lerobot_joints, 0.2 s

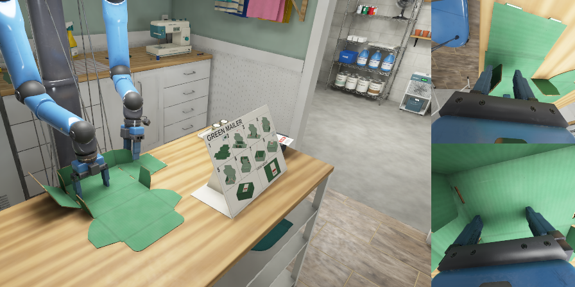R joints -6 7 81 0 -84 5, 487 -175 16, 7 0 -100, -2 100 0, 94. L joints -24 -4 97 7 -78 -64, 427 31 47, 20 -22 -95, 98 7 19, 46. Torso joints 818. Base. Camera 1361 -559 711, -56 67 -48, 74 67 8
{"right_j1.pos": -5.8, "right_j2.pos": 7.0, "right_j3.pos": 80.8, "right_j4.pos": -0.3, "right_j5.pos": -84.2, "right_j6.pos": 4.7, "right_grip.pos": 100, "left_j1.pos": -23.9, "left_j2.pos": -3.6, "left_j3.pos": 97.0, "left_j4.pos": 7.4, "left_j5.pos": -77.8, "left_j6.pos": -63.8, "left_grip.pos": 49, "t1.pos": 817.7, "forward.pos": 0.0, "left.pos": 0.0, "turn_left.pos": 0.0}

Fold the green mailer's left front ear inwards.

{"right_j1.pos": -5.7, "right_j2.pos": 7.2, "right_j3.pos": 78.6, "right_j4.pos": -0.2, "right_j5.pos": -82.1, "right_j6.pos": 4.4, "right_grip.pos": 100, "left_j1.pos": -25.7, "left_j2.pos": 1.5, "left_j3.pos": 92.6, "left_j4.pos": 8.5, "left_j5.pos": -77.5, "left_j6.pos": -61.9, "left_grip.pos": 49, "t1.pos": 816.8, "forward.pos": 0.4, "left.pos": 0.1, "turn_left.pos": 0.0}
